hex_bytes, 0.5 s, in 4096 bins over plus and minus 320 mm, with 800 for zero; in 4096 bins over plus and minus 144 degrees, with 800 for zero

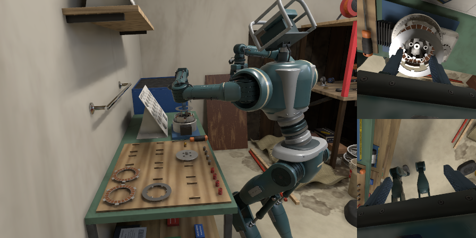R 368 249 1454, 0 100 0, 79 0 62, 110. L 17 369 1392, 0 100 -1, -5 1 100, 56. Base. Camera 536, -1 30 95, 100 5 0

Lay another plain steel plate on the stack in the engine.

8008008008008008000007FF8068F7800800800760800800800
